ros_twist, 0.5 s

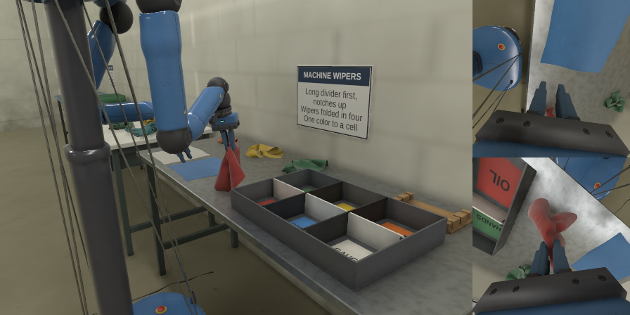R 368 -45 182, 16 -3 -99, -69 71 -13, 13. L 268 153 113, 35 -1 -94, 94 -1 35, 22. Base. Camera -264 -1117 512, 50 82 -29, 85 -53 -5

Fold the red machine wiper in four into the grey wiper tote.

right_twist: {linear: {x: 0.008, y: -0.027, z: 0.024}, angular: {x: -0.13, y: -0.13, z: 0.58}}
right_gripper: {position: 0.010}
left_twist: {linear: {x: 0.000, y: 0.000, z: 0.000}, angular: {x: 0.00, y: 0.00, z: 0.00}}
left_gripper: {position: 0.022}
cmd_vel: {linear: {x: 0.000, y: 0.000}, angular: {z: 0.000}}
